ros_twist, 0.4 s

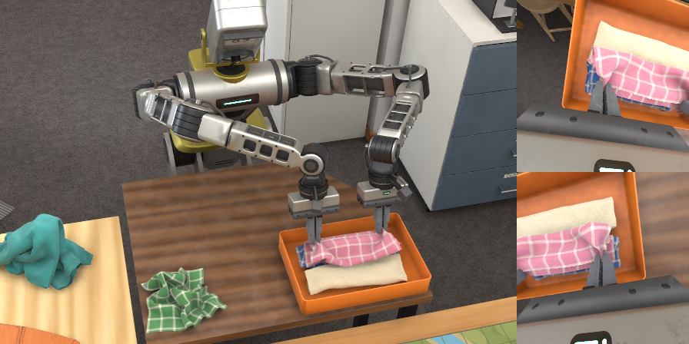R 532 77 874, 27 -1 -96, -3 -100 0, 3. L 541 246 874, 28 -1 -96, -4 -100 0, 4. Base. Camera 1632 -407 2164, -71 22 -67, 28 96 2

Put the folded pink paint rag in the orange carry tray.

right_twist: {linear: {x: -0.054, y: -0.002, z: -0.059}, angular: {x: 0.02, y: 0.34, z: 0.00}}
right_gripper: {position: 0.001}
left_twist: {linear: {x: -0.054, y: 0.001, z: -0.059}, angular: {x: 0.01, y: 0.35, z: -0.01}}
left_gripper: {position: 0.001}
cmd_vel: {linear: {x: 0.000, y: 0.000}, angular: {z: 0.000}}
